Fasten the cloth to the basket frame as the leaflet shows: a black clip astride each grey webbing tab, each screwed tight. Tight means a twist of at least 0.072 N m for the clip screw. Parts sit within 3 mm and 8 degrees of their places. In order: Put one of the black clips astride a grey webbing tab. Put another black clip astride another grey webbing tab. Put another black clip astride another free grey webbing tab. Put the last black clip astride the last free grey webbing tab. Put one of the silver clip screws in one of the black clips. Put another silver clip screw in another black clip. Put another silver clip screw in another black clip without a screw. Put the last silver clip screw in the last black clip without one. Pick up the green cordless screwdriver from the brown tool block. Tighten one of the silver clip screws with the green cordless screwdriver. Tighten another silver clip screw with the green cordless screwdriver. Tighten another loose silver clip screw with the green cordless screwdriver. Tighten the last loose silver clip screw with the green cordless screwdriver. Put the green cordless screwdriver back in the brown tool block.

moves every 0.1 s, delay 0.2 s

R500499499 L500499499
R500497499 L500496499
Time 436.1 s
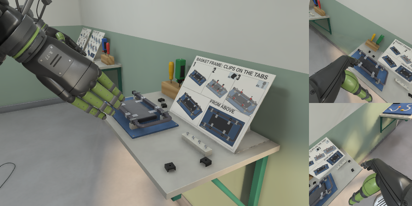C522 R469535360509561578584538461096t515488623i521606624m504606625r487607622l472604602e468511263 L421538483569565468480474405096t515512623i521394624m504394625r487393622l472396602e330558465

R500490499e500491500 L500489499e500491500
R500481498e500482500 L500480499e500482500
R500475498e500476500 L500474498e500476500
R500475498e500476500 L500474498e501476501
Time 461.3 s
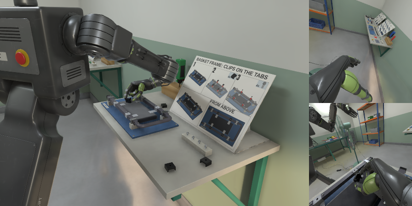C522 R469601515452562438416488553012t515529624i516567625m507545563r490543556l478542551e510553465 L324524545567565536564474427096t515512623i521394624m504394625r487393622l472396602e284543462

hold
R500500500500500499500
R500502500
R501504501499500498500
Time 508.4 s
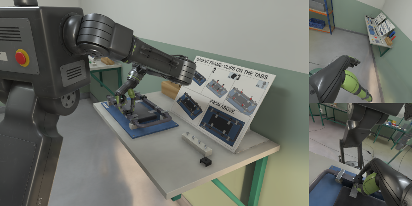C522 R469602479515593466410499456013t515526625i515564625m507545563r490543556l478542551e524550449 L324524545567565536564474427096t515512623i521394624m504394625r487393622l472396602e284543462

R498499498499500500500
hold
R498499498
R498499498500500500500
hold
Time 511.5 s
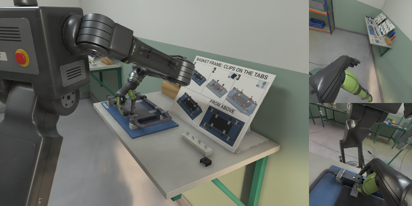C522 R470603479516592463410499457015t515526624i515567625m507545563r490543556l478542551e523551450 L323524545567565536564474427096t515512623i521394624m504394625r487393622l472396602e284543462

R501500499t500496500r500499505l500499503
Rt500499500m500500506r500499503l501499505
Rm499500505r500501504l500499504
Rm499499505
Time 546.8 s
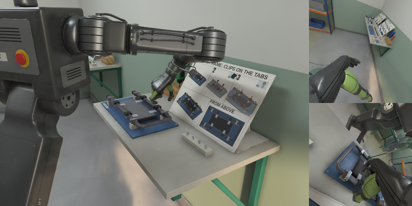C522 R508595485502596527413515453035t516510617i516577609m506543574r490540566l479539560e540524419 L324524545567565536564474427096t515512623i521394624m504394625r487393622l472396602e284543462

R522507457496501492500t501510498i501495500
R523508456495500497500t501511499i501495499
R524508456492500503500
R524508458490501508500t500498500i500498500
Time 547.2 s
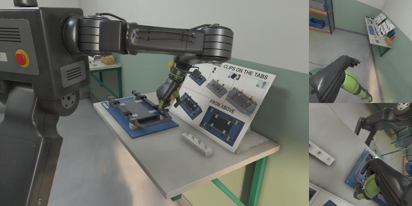C522 R519598465519596520415527454014t517525607i518566608m506543574r490540566l479539560e539521401 L324524545567565536564474427096t515512623i521394624m504394625r487393622l472396602e284543462

R523510461489501511500t499497499i500495499m500500498r500500498l500500499
R521512465489500512500t500501500i500499500m500500501r500500499l501500500
R516513475492500509500m500500501r500500501
R510513485495500505500t501504500r500500501l500500501
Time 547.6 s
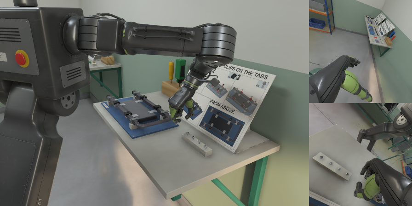C522 R527602449507599507413510452012t517525606i518562607m506543573r490540565l478539559e538520395 L324524545567565536564474427096t515512623i521394624m504394625r487393622l472396602e284543462

R504509493497500502500t500501499i500498499m500500499l500500499
R500503498499500501500t500501500i500501500m500501500l500499500
Rl500499500
Rm500500501l500500501
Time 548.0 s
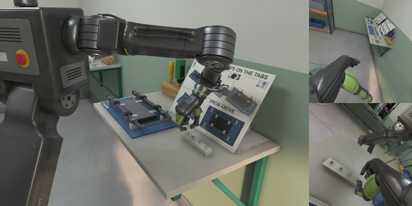C522 R531606443500600501412500452008t517529606i518562607m506543574r490540566l479539559e538521396 L324524545567565536564474427096t515512623i521394624m504394625r487393622l472396602e284543462

hold
hold
hold
R500500501
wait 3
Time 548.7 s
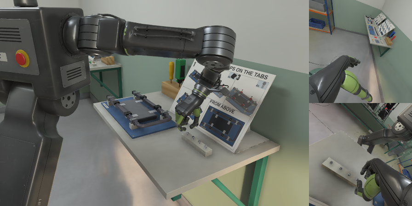C522 R531606443500600501412500452009t517530606i518564607m506543575r490540566l479539560e538522396 L324524545567565536564474427096t515512623i521394624m504394625r487393622l472396602e284543462

R499502500
R498505500500499500500
R499507499
R500507500
R500506500
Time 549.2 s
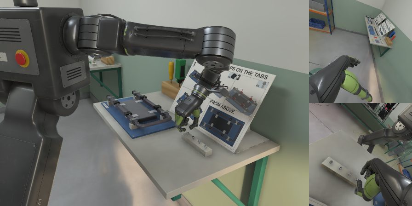C522 R530607443500600501412500452009t517530606i518564607m506543575r490540566l479539560e538522397 L324524545567565536564474427096t515512623i521394624m504394625r487393622l472396602e284543462

R500505500
hold
hold
R500499500500500499500
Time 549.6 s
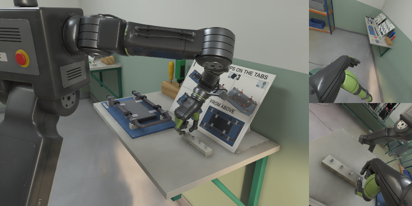C522 R530610443500600501413500451009t517530606i518564607m506543575r490540566l479539560e538523398 L324524545567565536564474427096t515512623i521394624m504394625r487393622l472396602e284543462

hold
hold
R500500500t500505500i500496500
hold
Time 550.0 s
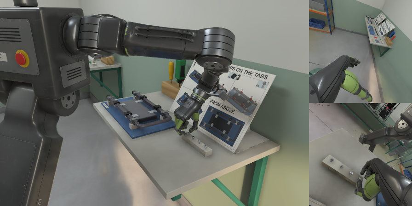C522 R530611443500600501413501451009t517530606i518564607m506543575r490540566l479539560e538523398 L324524545567565536564474427096t515512623i521394624m504394625r487393622l472396602e284543462

Ri500495500
Ri500495500
Rt500501500i500495500
Rt500501500i500495500
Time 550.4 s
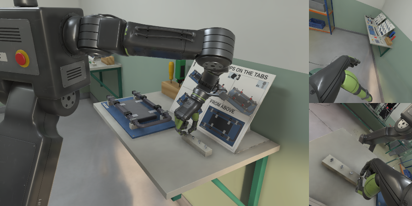C522 R530611443500600501413501451002t517535606i518560608m506543574r490540566l479539560e538523398 L324524545567565536564474427096t515512623i521394624m504394625r487393622l472396602e284543462

Rt500502500i500495500
Rt500499500i500499500
Rt500501498i500498498m500500499r500500499l500500499
Rt501503497i501497497m500500497r500500497l501500497
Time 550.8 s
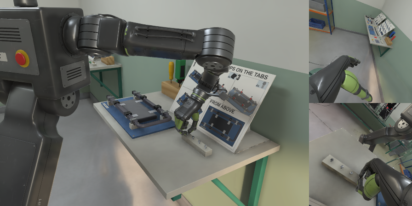C522 R530611443500600501413501451000t517535607i519555608m506543574r490540566l479539560e538523398 L324524545567565536564474427096t515512623i521394624m504394625r487393622l472396602e284543462

Rt501503498
Rt501504499i501497499m500500497r500500497l501500497
Rm500500497r500500497l500500497
Ri500497499m500500497r500500497
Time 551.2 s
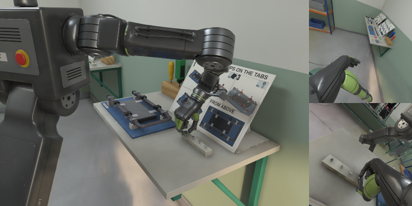C522 R530611443500600501413501451000t518535606i519554607m506543571r490540563l479539557e538523398 L324524545567565536564474427096t515512623i521394624m504394625r487393622l472396602e284543462

Rm500500497r500500497l500500498
R500499500
R500496500m500500497r500501498l500501498
R500491500
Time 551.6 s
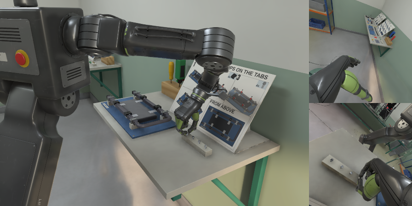C522 R530611443501600501413501451000t518535606i519555608m506543568r490540560l479539554e538523398 L324524545567565536564474427096t515512623i521394624m504394625r487393622l472396602e284543462

R499482502
R497476507m500501498r499501499l500501499
R491476521
R484478535499500501500e505500523
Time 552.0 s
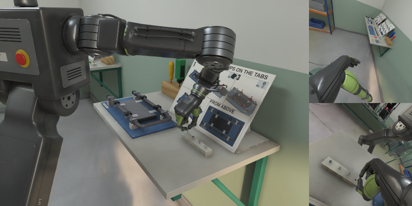C522 R530605444501600501413501451000t518536606i519555608m506543565r490541558l479540553e538522397 L324524545567565536564474427096t515512623i521394624m504394625r487393622l472396602e284543462

R479483544e505502534
R478488548e504503540
R477492548
R477494547500501500500
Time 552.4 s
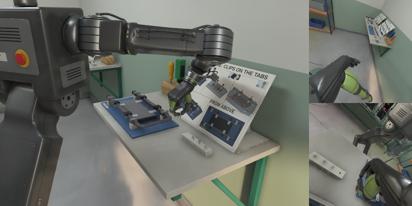C522 R522597462500600500413500451000t518536606i519555608m506544564r490541558l478541552e540522410 L324524545567565536564474427096t515512623i521394624m504394625r487393622l472396602e284543462

R476495547
R475497547
R476499544500500501500
R477502540e489503540
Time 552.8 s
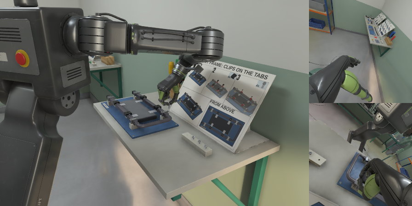C522 R513595480500600499412499452000t518536606i519555608m506544564r490541558l478541552e539524424 L324524545567565536564474427096t515512623i521394624m504394625r487393622l472396602e284543462

R483506530
R489509518
R495507507
R499502501
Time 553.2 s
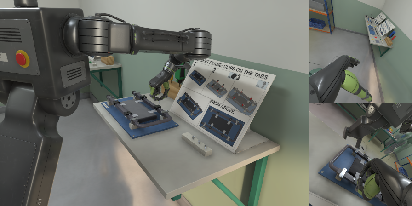C522 R504597496499600498412498452000t518536606i519555608m506544564r490541558l478541552e534527443 L324524546567565536564474427096t515512623i521394624m504394625r487393622l472396602e284543462

hold
hold
hold
hold
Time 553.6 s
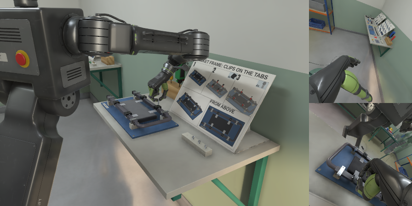C522 R503598497499600499412499452000t518536606i519555608m506544564r490541558l478541552e534528444 L324524545567565536564474427096t515512623i521394624m504394625r487393622l472396602e284543462

hold
R501499498
hold
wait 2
R499500498
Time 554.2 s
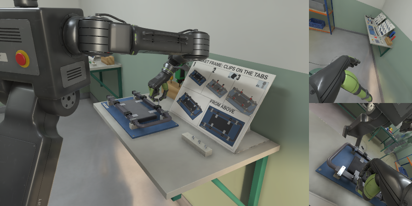C522 R504598496499600499412499452000t518536606i519555608m506544564r490541558l478541552e534528443 L324524545567565536564474427096t515512623i521394624m504394625r487393622l472396602e284543462

R499500497501500499500
hold
R500499498
hold
hold
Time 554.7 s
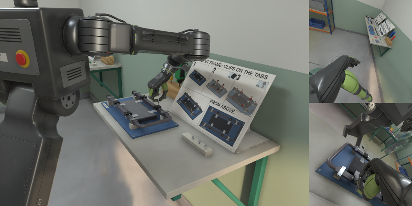C522 R503598496500600500412500452000t518536606i519555608m506544564r490541558l478541552e534528443 L324524545567565536564474427096t515512623i521394624m504394625r487393622l472396602e284543462

hold
R500500500
R500501501
R500501501
R499502500
R498502499
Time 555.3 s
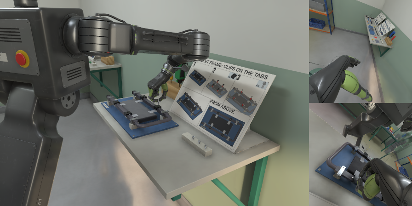C522 R503599497500600500412500452000t518536606i519555608m506544564r490541558l478541552e534528443 L324524545567565536564474427096t515512623i521394624m504394625r487393622l472396602e284543462

hold
R499500499501500500500
R499501499
R500501499
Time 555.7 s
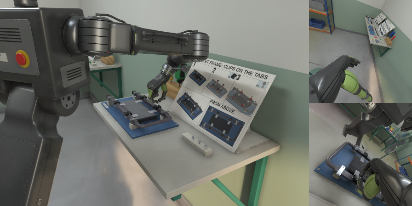C522 R502600497500600500412500452000t518536606i519555608m506544564r490541558l478541552e534528444 L324524545567565536564474427096t515512623i521394624m504394625r487393622l472396602e284543462

R500501499
R501503499
R501504499
R501504499
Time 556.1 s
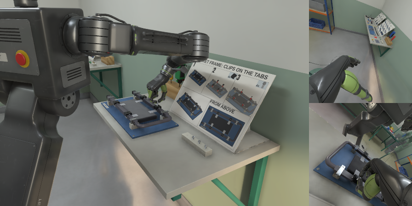C522 R502601497500600500412500452000t518536606i519555608m506544564r490541558l478541552e534529444 L324524545567565536564474427096t515512623i521394624m504394625r487393622l472396602e284543462

R500504499
R500503499
hold
hold
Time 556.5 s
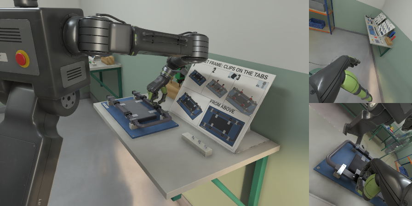C522 R502603497500600500412500452000t518536606i519555608m506544564r490541558l478541552e533530444 L324524545567565536564474427096t515512623i521394624m504394625r487393622l472396602e284543462

hold
Rt500502499i501498499
Rt499500500i500499500
Rt500498500i500502500
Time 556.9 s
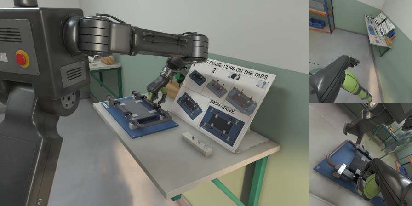C522 R502603497500600500412500452000t518536606i519555608m506544564r490541558l478541552e533530444 L324524545567565536564474427096t515512623i521394624m504394625r487393622l472396602e284543462

Rt500495501i499505500
Rt501494501i499509500m500499503r500500502l500500502
Rt500496500m500499506r500498503
Rm500500506r500499506l501498505
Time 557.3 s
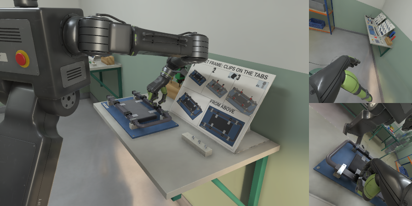C522 R502603497500600500412500452004t518533607i518558608m506544564r490541558l478541552e533530444 L324524545567565536564474427096t515512623i521394624m504394625r487393622l472396602e284543462

Rm500500506
Rm500500504r500500504l500500503
Rm500500503l500500502
Rr500500502
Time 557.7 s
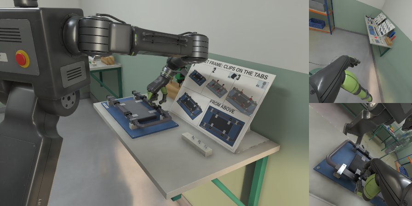C522 R502603497500600500412500452009t518530606i518564608m506543572r490540564l479539557e533530444 L324524545567565536564474427096t515512623i521394624m504394625r487393622l472396602e284543462

hold
Rl501500501
R501493498
R502482496502500499500m500500501
R506477487505501497500
R512481473509501495500
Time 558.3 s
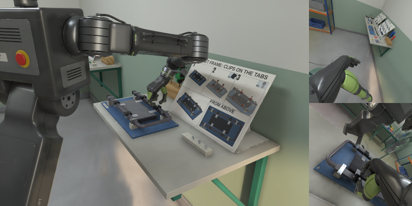C522 R502602497500600500412500452009t518530606i518564608m507544574r490540566l479539559e533529444 L324524545567565536564474427096t515512623i521394624m504394625r487393622l472396602e284543462

R518489460511500492500
R521497453511500490500
R523502451509500490500
R523505451505500491500
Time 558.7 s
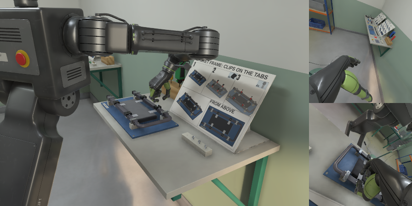C522 R507595487508599512413513453009t518530606i518564608m507543574r490540566l479539559e539524427 L324524545567565536564474427096t515512623i521394624m504394625r487393622l472396602e284543462

R524507453500501494500
R524507454496501497500
R525507454492500502500
R526508454490500506500
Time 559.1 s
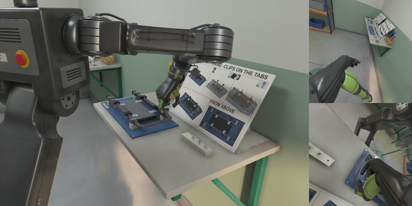C522 R518596467521596520415528455009t518530606i518564608m507543574r490540566l479539559e539521403 L324524545567565536564474427096t515512623i521394624m504394625r487393622l472396602e284543462

R526509456489501510500
R525510457490500513500
R520512465493500512500
R514514476496500508500
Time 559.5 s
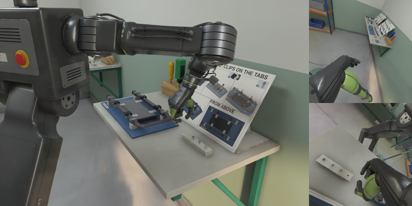C522 R528600447513599508413515453009t518530606i518564608m507543574r490540566l479539559e537519392 L324524545567565536564474427096t515512623i521394624m504394625r487393622l472396602e284543462

R508512488498500504500
hold
R501501499499500500500
hold
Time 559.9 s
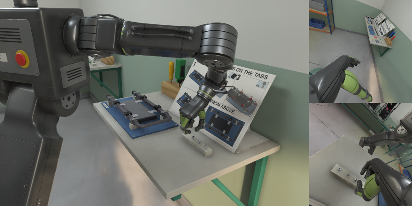C522 R535606435500600501412500452009t518530606i518564608m507543574r490540566l479539559e537520391 L324524545567565536564474427096t515512623i521394624m504394625r487393622l472396602e284543462

hold
hold
R499499501
R499499502
hold
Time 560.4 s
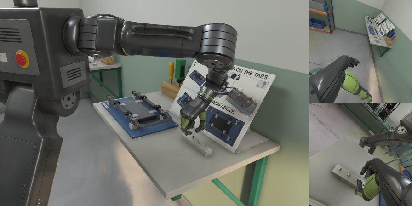C522 R535606435500600500412500452009t518530606i518564608m507543574r490540566l479539559e537520391 L324524545567565536564474427096t515512623i521394624m504394625r487393622l472396602e284543462

hold
R500500500
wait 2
R499502500500499500500
R499505500
R499508500
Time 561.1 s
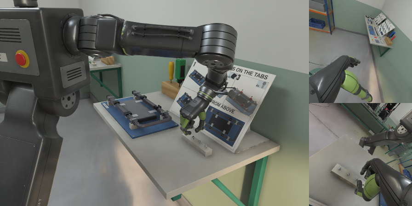C522 R534606436500600500412500452009t518530606i518564608m507543574r490540566l479539559e537520391 L324524545567565536564474427096t515512623i521394624m504394625r487393622l472396602e284543462

R500509500
R500508500
R500506500
R500503500
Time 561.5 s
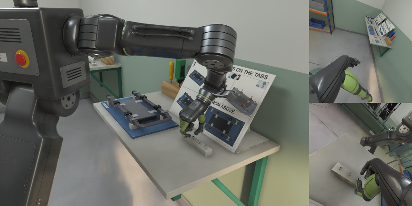C522 R534610436500600500413500452009t518530606i518564608m507543574r490540566l479539559e537521393 L324524545567565536564474427096t515512623i521394624m504394625r487393622l472396602e284543462

hold
hold
Rt500505500i500495500
hold
Ri501495500
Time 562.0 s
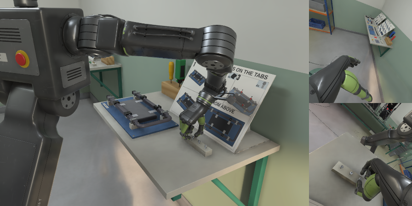C522 R534611436500600500412500452009t518530606i518564608m507543574r490540566l479539559e537521393 L324524545567565536564474427096t515512623i521394624m504394625r487393622l472396602e284543462

Rt500502500i501495500
Ri501495500
Rt500502500i500495500
Rt500498499i500499499
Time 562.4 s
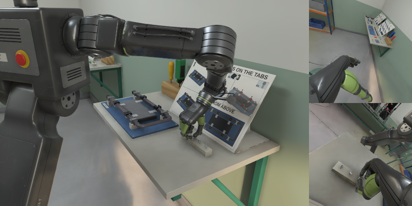C522 R534611436500600500412500452000t518535607i519557608m507543574r490540566l479539559e537521393 L324524545567565536564474427096t515512623i521394624m504394625r487393622l472396602e284543462

Rt500501498i500498498m500500499r500500499l500500499
Rt501502498i501497498m500500497r500500497l500500497
hold
Rt500503499i500496499m500500497r500500497l501500497
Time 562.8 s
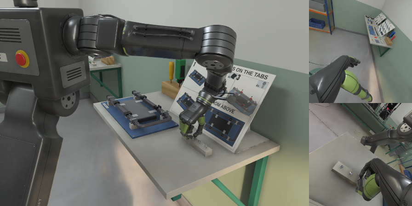C522 R534611436500600500412500452000t517535605i519555607m507543574r490540566l479539559e537521393 L324524545567565536564474427096t515512623i521394624m504394625r487393622l472396602e284543462

Rm500500497r500500497l501501498
Rt500504499m500500497l501501498
Ri501496498m500500497r500500497l500500498
R500496500
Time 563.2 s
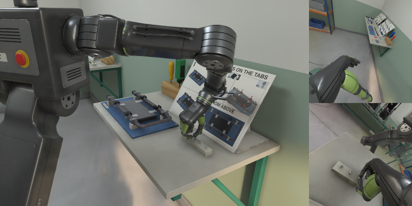C522 R534611436500600500412500452000t518535606i519554608m507544570r490540561l479540555e537521393 L324524545567565536564474427096t515512623i521394624m504394625r487393622l472396602e284543462

R500492500m500500497r500501498l500501498
R499484501
R495479503
R483477511m500501498r500501499
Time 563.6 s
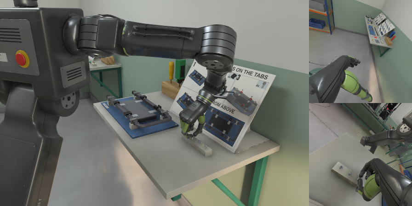C522 R534609436500600501413500452000t518535606i519554608m507544567r490540559l479540553e537521393 L324524545567565536564474427096t515512623i521394624m504394625r487393622l472396602e284543462

R472478520
R464482525
R460487528
R459490529500500501500e506502523
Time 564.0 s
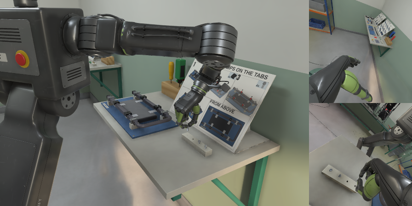C522 R527600440500600501413501452000t518535606i519554608m507545564r490541558l479541552e537520391 L324524545567565536564474427096t515512623i521394624m504394625r487393622l472396602e284543462

R459492528e506502528
R459494528e505502531
R458495528
R458495528500500501500
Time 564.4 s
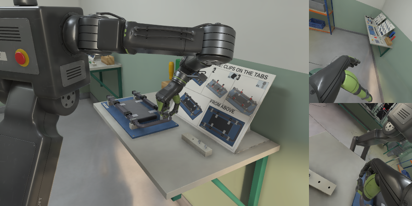C522 R510596452500600500413500451000t518535606i519554608m507545564r490541558l479541552e539521400 L324523545567565536564474427096t515512623i521394624m504394625r487393622l472396602e284543462

R458497527
R458499527
R458500527e495507544
R460502526e493505543
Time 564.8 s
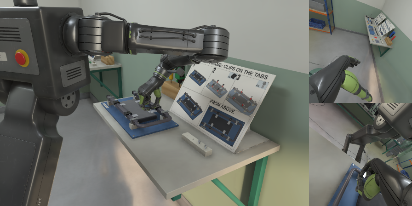C522 R490594465500600499413499451000t518535606i519554608m507545564r490541558l479541552e539524421 L324524545567565536564474427096t515512623i521394624m504394625r487393622l472396602e284543462

R464504523
R474507517
R484509510
R493506504
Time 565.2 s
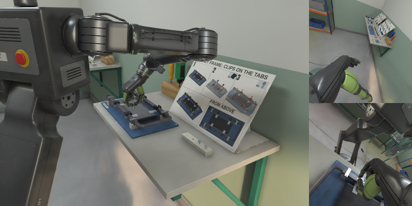C522 R473596476499600499413499451000t518535606i519554608m507545564r490541558l479541552e536527437 L323524545567565536564474427096t515512623i521394624m504394625r487393622l472396602e284543462

R498502500
hold
hold
hold
